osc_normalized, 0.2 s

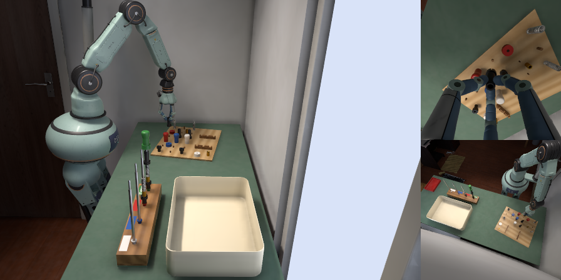R 348 207 129, 1 0 -100, 98 18 1, 12, tips 0 -14 146, 11 7 146, -13 7 146. Base. Camera 528 -1519 776, 3 91 -41, 100 -2 3

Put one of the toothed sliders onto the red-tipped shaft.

[0.041, -0.195, 0.200, 0.000, 0.000, 0.000, 1.00, 0.000, 0.000, 0.000, 0.000, 0.000, 0.000, 0.000, 0.000, 0.000, 0.000, 0.000, 0.000]
